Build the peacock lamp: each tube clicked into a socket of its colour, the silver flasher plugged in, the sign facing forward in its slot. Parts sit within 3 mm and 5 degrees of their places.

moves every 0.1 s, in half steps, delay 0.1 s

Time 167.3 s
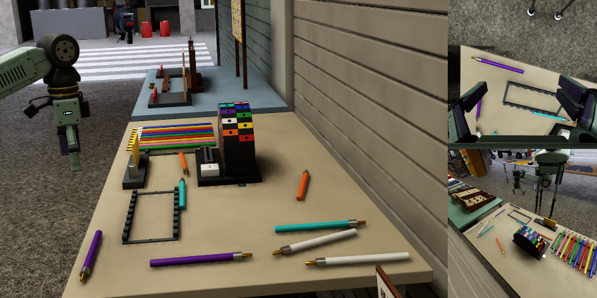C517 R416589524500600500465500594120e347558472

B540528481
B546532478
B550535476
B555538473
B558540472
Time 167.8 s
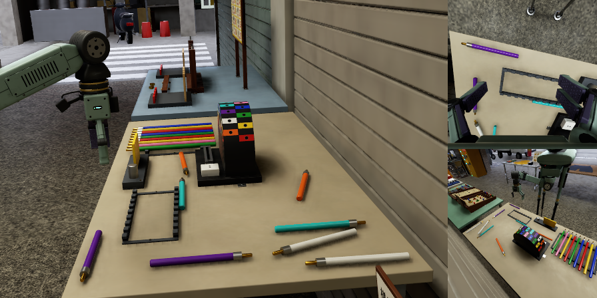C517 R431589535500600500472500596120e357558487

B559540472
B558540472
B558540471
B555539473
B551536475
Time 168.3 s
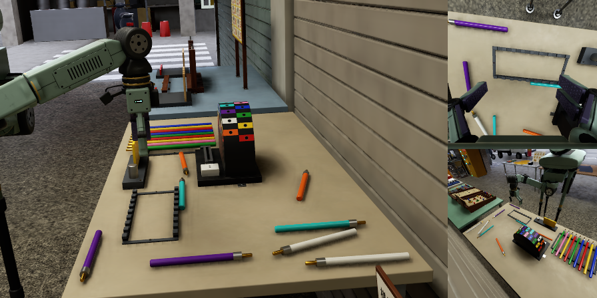C517 R452589547500600500482500598120e373558508

B547533478
B542529480
B535524483
B527519486
B519514490
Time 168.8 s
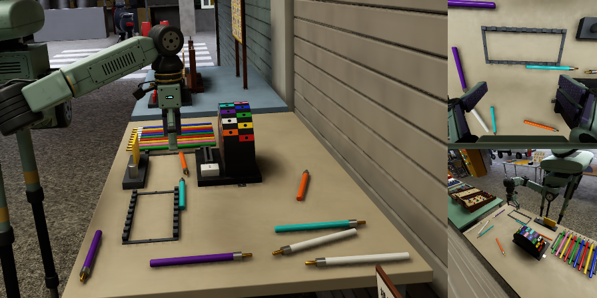C517 R468589555500600500489500599120e388558522

B510508495
hold
hold
hold
hold
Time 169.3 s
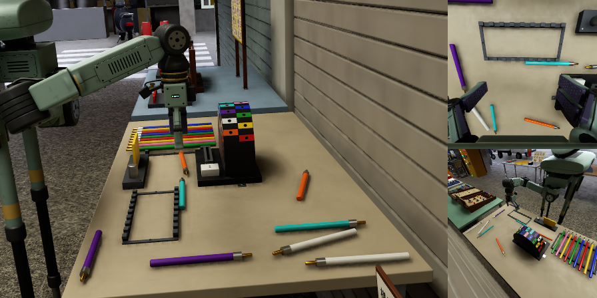C517 R470589556500600500491500600120e391558525

hold
R499498502500502500460e499492502
R500498511500506500460e495472507
R502510543497522501460e502452513
R503522575495542502460e519452517
R502530594494554504460e536458519
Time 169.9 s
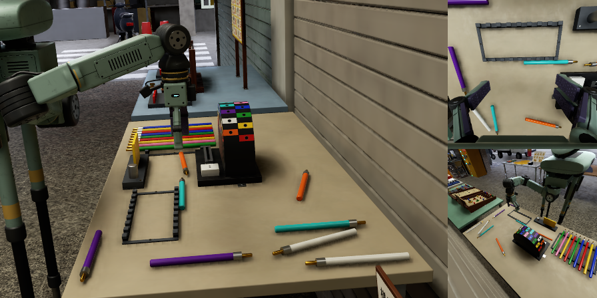C517 R470590559500600499498501600109e390553526

R499532597495558502460e546468521
R497532599493560502460e555480520
R495534602493560502460
R495532604494558500460e566482528
R493530604494556500460e573500526
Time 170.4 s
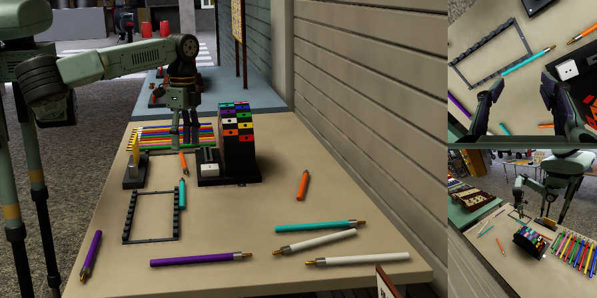C517 R470598585495600494547508588064e403544532

R490530605494556498467e580510531
R489530607494556498500e586514537
R487526608494554498500e586508546
R484524611495554496500e582498555
R482522610495554496500e581506559
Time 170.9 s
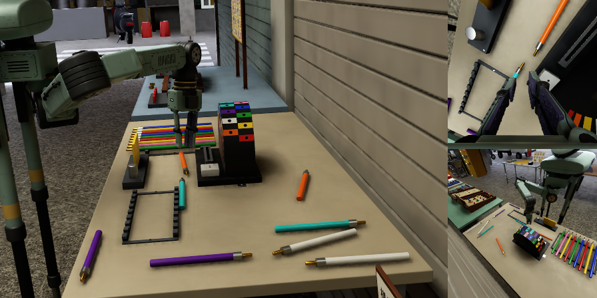C517 R468606613492599490583512554022e425545542

R479520612496554494500e580506567
R479520613498556495500e582518574
R477518613498556493500e574512578
R472516615498560493500e574522584
R471514611498560493500e561508590
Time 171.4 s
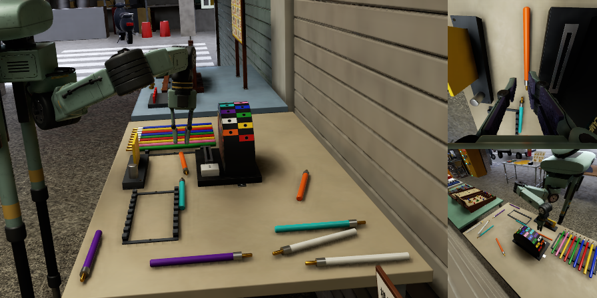C517 R462612642492599490599509508022e446547561

R468514614500560494500e556510594
R466512613501562492500e549510600
R463510614501564492500e539500599
R463510610501564492500e532502601
R461510609503566491500e527510603
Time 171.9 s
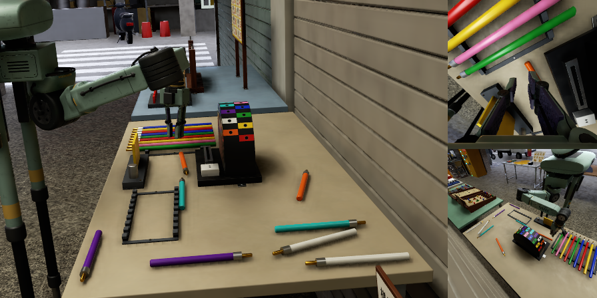C517 R454615671493599492589502455022e460549586

R461508609503568491500e519502602
R461506603503570492500e507490598
R458508600505570493500e506508596
R455510603505572493500e502510596
R456512599506568494500e493502597
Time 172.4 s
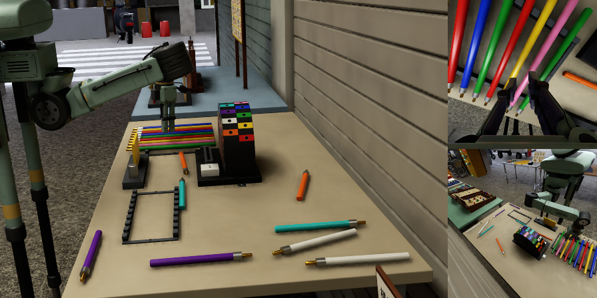C517 R443617699497600496548498412022e465549614

R463514580504554495500
R473518552503534497500
R486520527503518499500
R497518509
R502510501
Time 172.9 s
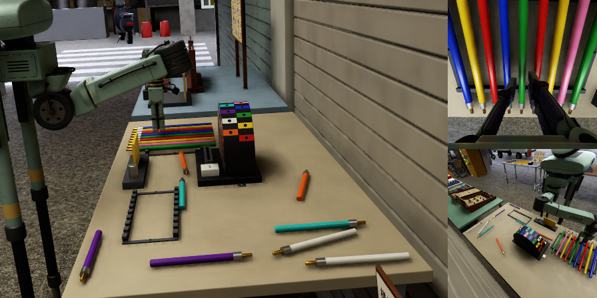C517 R435622717500600499509499400022e463550632

hold
hold
hold
R498510499503500499500
R496522499
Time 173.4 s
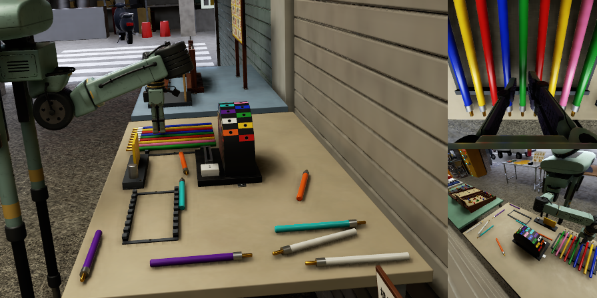C517 R435623717500600500509500400022e463550632

R497532497
R501534498
R500526500
R500514500500500500478
hold
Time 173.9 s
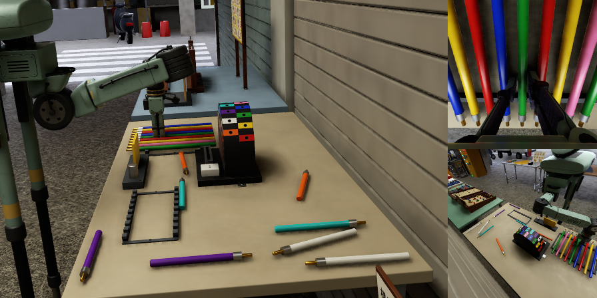C517 R435630717500600500509500400022e464553632

hold
R500500500
hold
hold
hold
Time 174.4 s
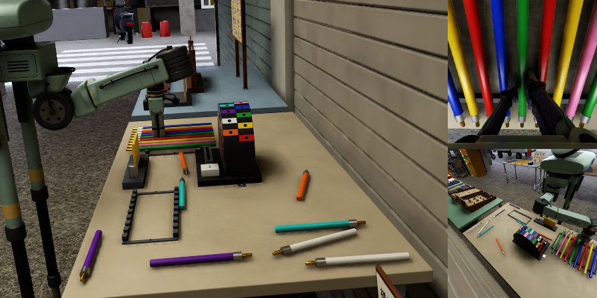C517 R435630717500600500509500400015e464553632

hold
R500498500
R500482500
R503462499
R515438493504494495500
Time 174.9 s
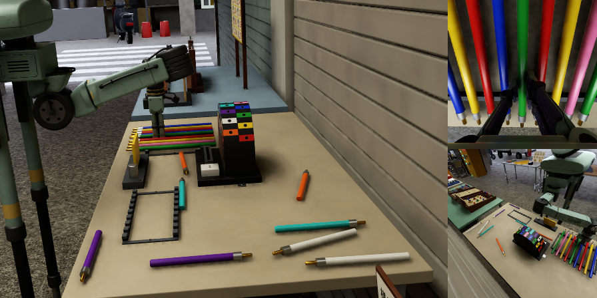C517 R435628717500600501509501400015e464553632

R529422485508486490500e498470457
R551414471514474479500e507486428
R572412460520464469500e507490405
R584416456522460463500e506502394
R589414453521458459500e501510390
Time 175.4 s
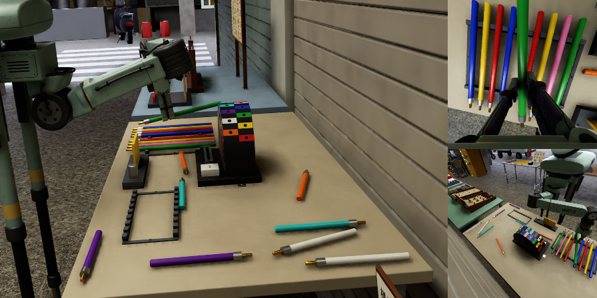C517 R447607710516598514530509405015e464548618

R589418453517460457500e493506389
R590420451515462457500e483500388
R590422449514464454500e477504388
R591422448514466454500
R592424446514468454500
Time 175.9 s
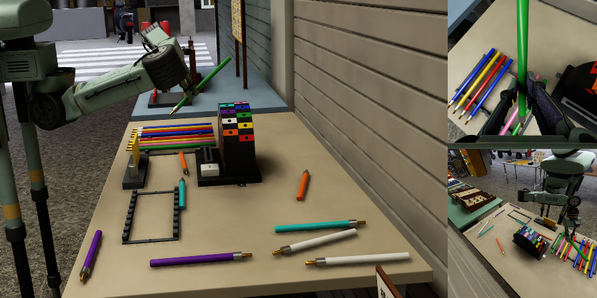C517 R470586697542582539564503423015e461549589

R592428446512470453500
R593430442512472449500
R594434440511474445500
R594440434510476442500
R587450434509480446500
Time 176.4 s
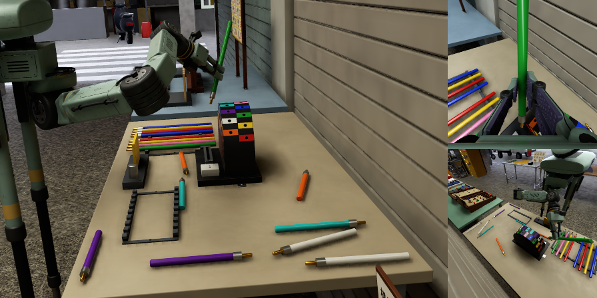C517 R494568682560554559578478441015e451559562

R564472446506488464500
R541494462504494482500
R519510477
R505516485
R500512494
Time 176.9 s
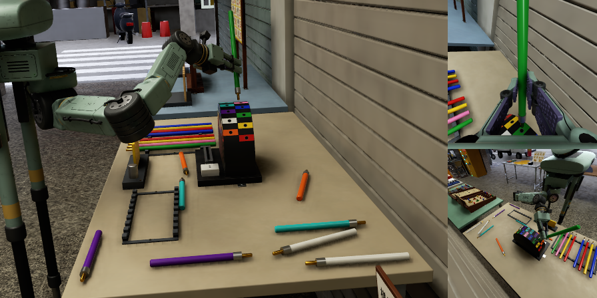C517 R506564671565537566576463446015e443572549

hold
R500500500
hold
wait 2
R499504497
R499510496
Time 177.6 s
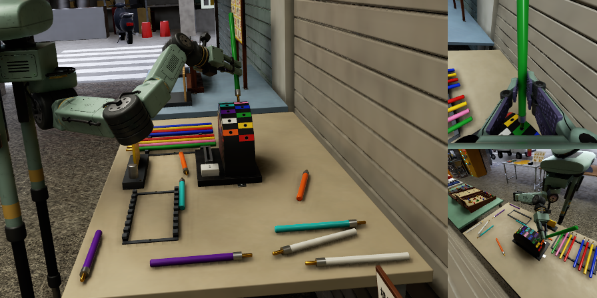C517 R506565670565537566576463446015e442573548

R500512494
R500512494
R501512492
R500512494
hold
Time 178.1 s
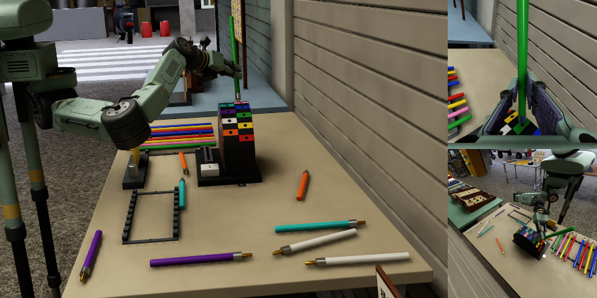C517 R506568669565537566576463446015e441575547

R501502498
R500500500
hold
R500500500
R499506496
R501514490
R504524484497504503500
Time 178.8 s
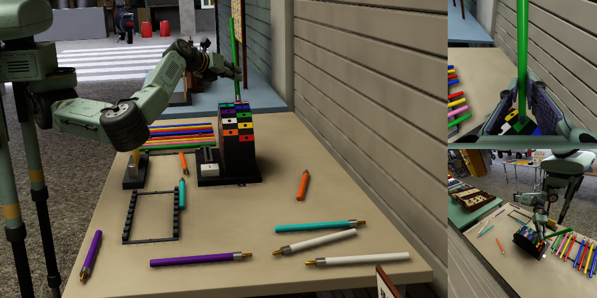C517 R506569668565537566576463446015e440576546

R506526483496504505500
R502510494497502501500
R499496502500500500500
R499492504
R499492504
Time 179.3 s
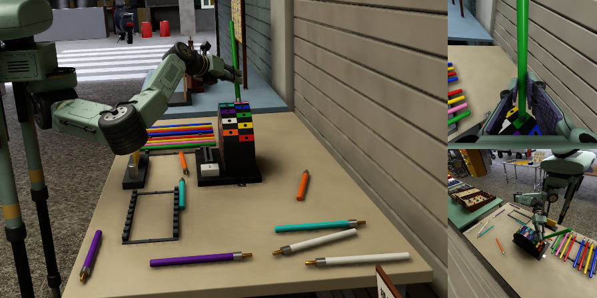C517 R506571667566538565575463446015e440578546

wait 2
R500496500
R501500498502500501511
hold
R501502498500500500500
hold
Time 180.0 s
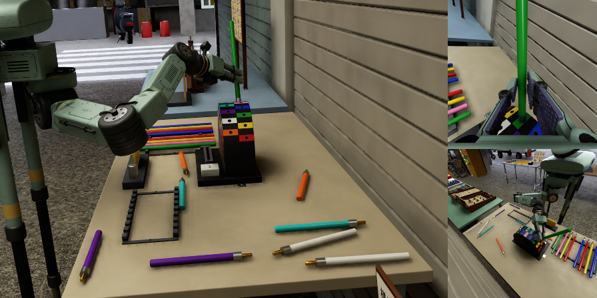C517 R506571667565537566576463446022e439578546

R497500497
R488494487e484488486
R474488478e474486478
R455492484499500502500
R440504502499502508496
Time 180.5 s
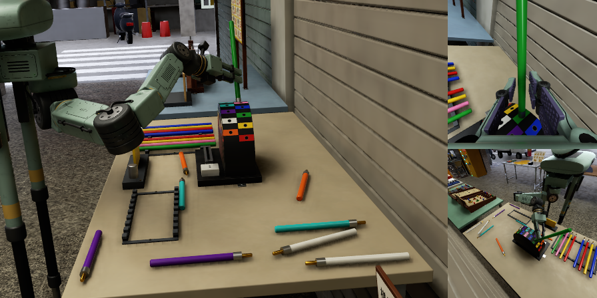C517 R504570664566537566575463446026e437577543

R421524536495506526500
R407540564491512543500
R403550582487518553500
R404554589484522556500
R411554589483526553500
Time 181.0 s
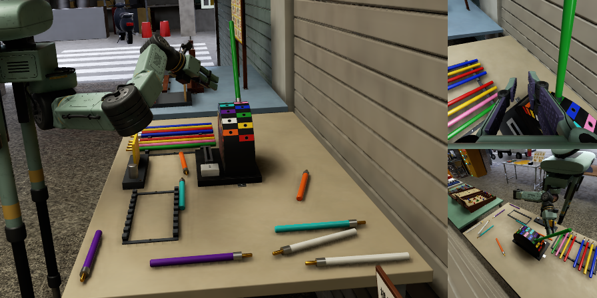C517 R483577675558557558578481441022e445565552

R414554592482528551500
R415556595482532549500
R419556596486534546500
R421558597486538544500
R423560598487542542500
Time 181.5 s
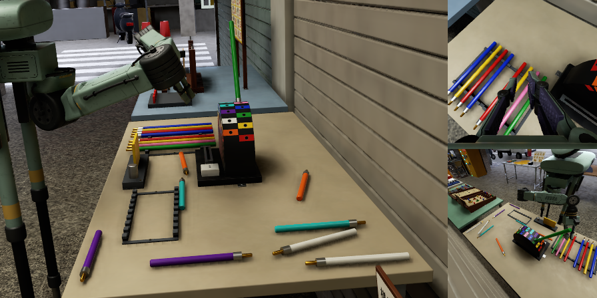C517 R461591699538586535563503423022e461548590

R426560595486546540500
R424566594484548539500
R427572591482548538500
R434576585481544536500
R447572566484530526500
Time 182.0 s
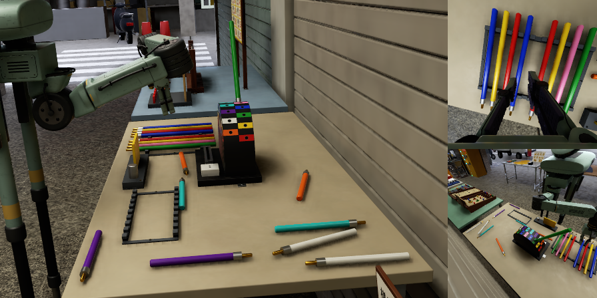C517 R442608723513599510524507403022e463550631

R463562544490516516500
R482544521495506507500
R495530509
R502514501
hold
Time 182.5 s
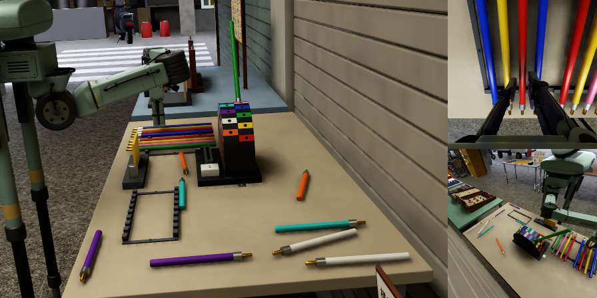C517 R434622734500600499508499400022e460558648

R500500500
hold
R500502500
R498510499
R498520499
R500530500
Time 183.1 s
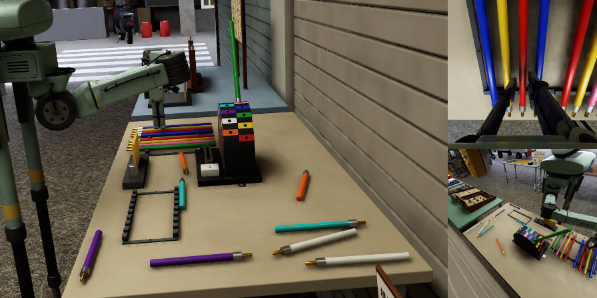C517 R433624734500600500509500400022e460559647

R501532498
R500524500
R500514500501500503478
hold
R500502500500500500500
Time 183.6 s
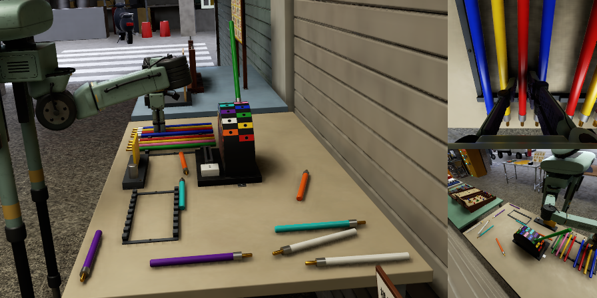C517 R433630734500600500509500400020e461562648

hold
hold
hold
R501496498
R500482500
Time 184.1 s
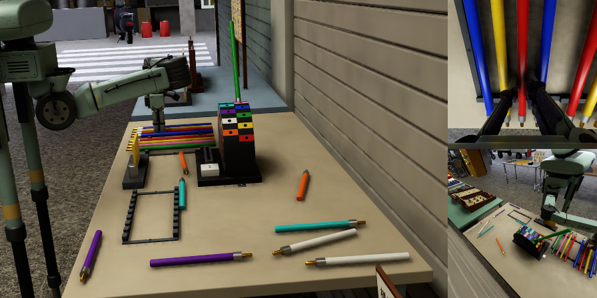C517 R433630734500600500509500400015e461562648

R503464499501498498500
R515448493500492494500
R533436484498484487500
R561434473497470471500
R581440463496456458500
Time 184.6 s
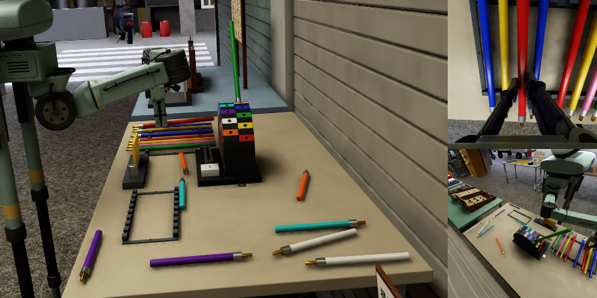C517 R437620732504600500515500401015e460556645

R596442456492450450500e499448455
R599446455488452451500e507476451
R603450454485452452500e507478445
R604454452485452452500e510486436
R602452454485454454500e513494428
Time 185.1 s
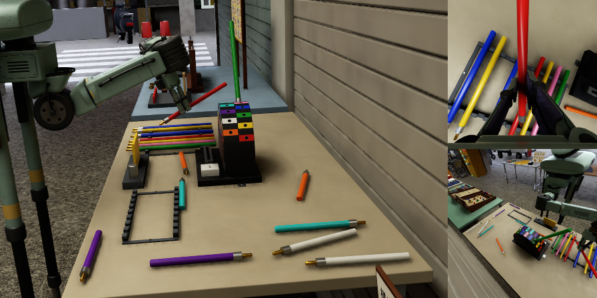C517 R461606721543590503550479416015e461546633

R604456452485454454500e517514417
R607458451485454452500e512512407
R603460450486454450500e509518397
R600460447483456445500e499508391
R592468446483460447500
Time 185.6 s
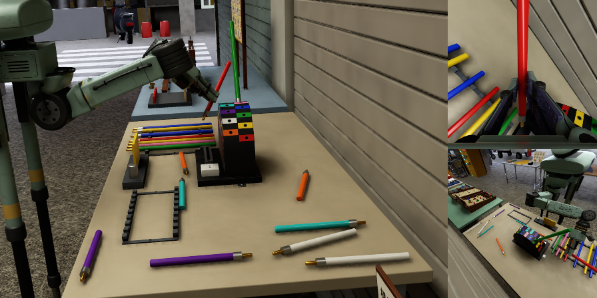C517 R488594708573566517563444446015e464547610

R569480450487472459500
R545492457492484476500
R522504469497492490500
R508508477499498497500
R500506487
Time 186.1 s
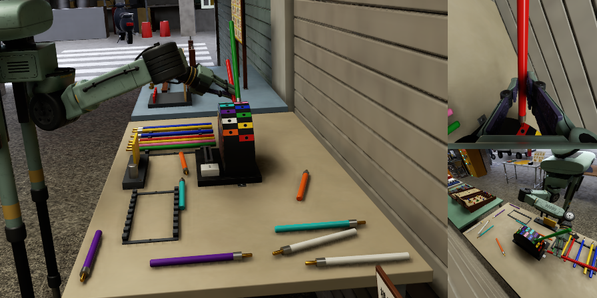C517 R503590697584545529553422466015e461547590

hold
hold
hold
R503504492
R503506486
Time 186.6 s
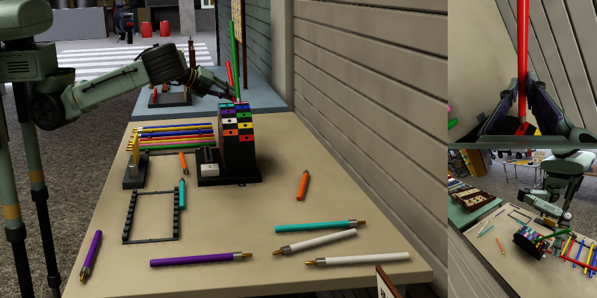C517 R504591695584545529553422466015e460547589

R502508484
R501506485
R500506487
R502506488
hold
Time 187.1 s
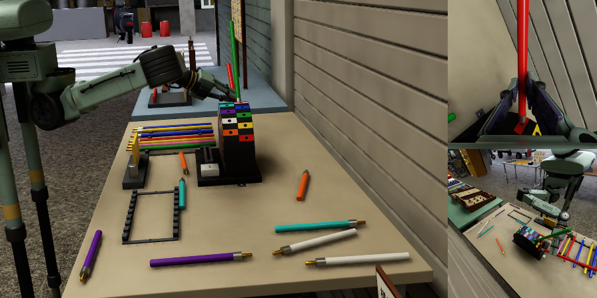C517 R504592691584545529553422466015e460548585

hold
hold
R500504494
R502508484
R506516470499504502500
R510518465497508503500
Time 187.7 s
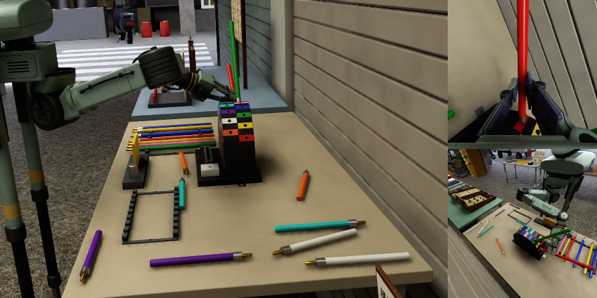C517 R504593689585545529553422466015e459549583

R505508487497504501500
R501500504500500500500
R499498508
R498496506
hold
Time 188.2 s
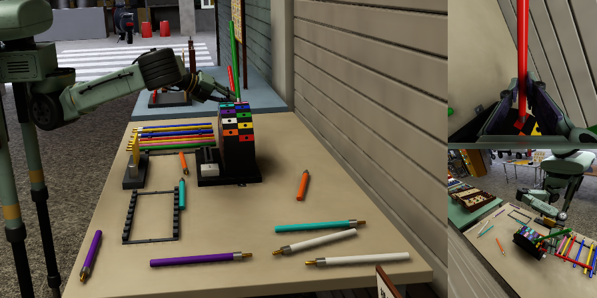C517 R504594688584545529553422466015e459549582

hold
R500498500
R501500498500500500511
hold
hold
hold
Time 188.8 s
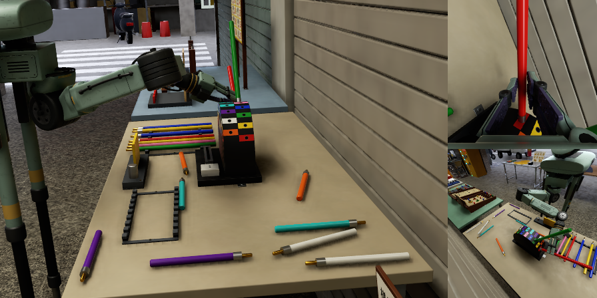C517 R504594688584545529553422466021e459549582

R496500499
R483492494
R467484492502500501500e490480492
R446484502504504506500e501490504
R427494519505508515496e521524531
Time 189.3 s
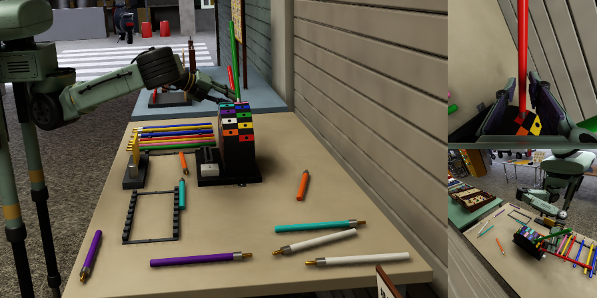C517 R501592687584545529553422466026e458547581

R413510547512518532500e539542575
R405524570519530549500
R399530585520538558500
R399534591520540558500e522528646
R405536593517540553500e504504637
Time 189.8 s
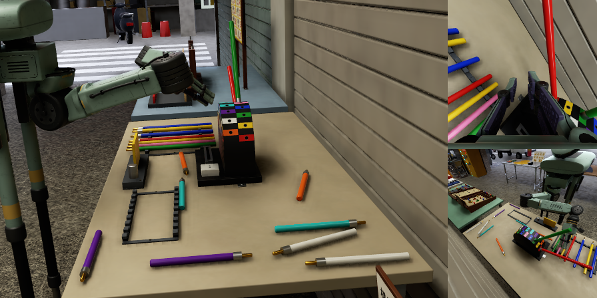C517 R479595700571567521565447446022e466555602

R406538598513542552500e489484632
R411536595512544549500e480488622
R410538597512548549500
R414540597510550548500
R414544597508552548500
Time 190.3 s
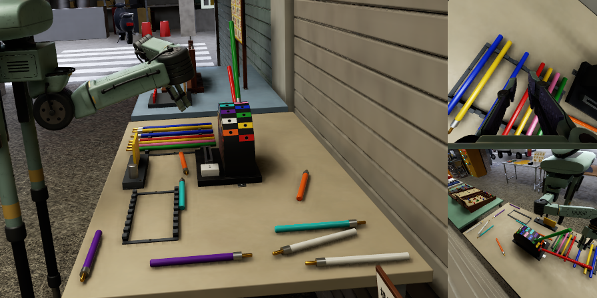C517 R455604725541591509553484417022e463556636

R417548596505556546500
R424552588501554545500
R438552571500540536500
R459548549500524523500
R481536523500512511500
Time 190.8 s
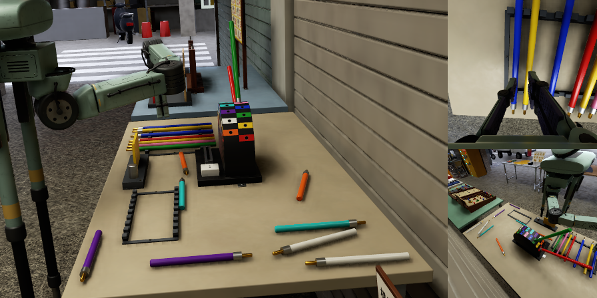C517 R434617748504600500514500401022e454568661

R495526507
R502514501
hold
hold
hold
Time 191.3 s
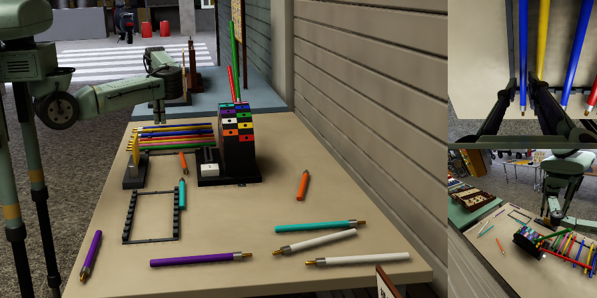C517 R432623751500600500508500400022e453572664

R501510498501498498500
R501522496
R501532498
R500532500
R500526500
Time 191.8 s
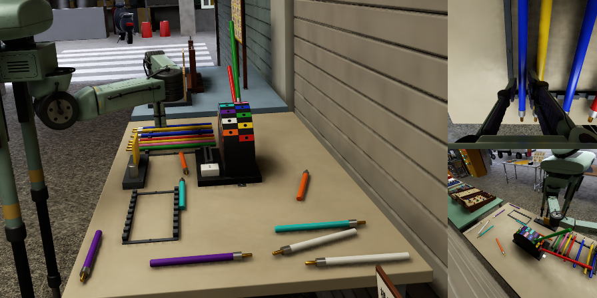C517 R432627751500600500509500400022e454574663

R500514500500500500478
R500504500
hold
hold
hold
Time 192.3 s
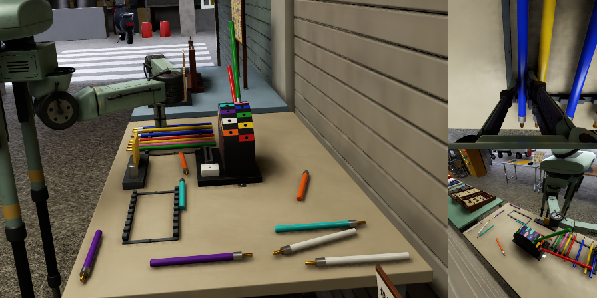C517 R432630751500600500509500400015e454576663

hold
hold
hold
R500496500
R500480500
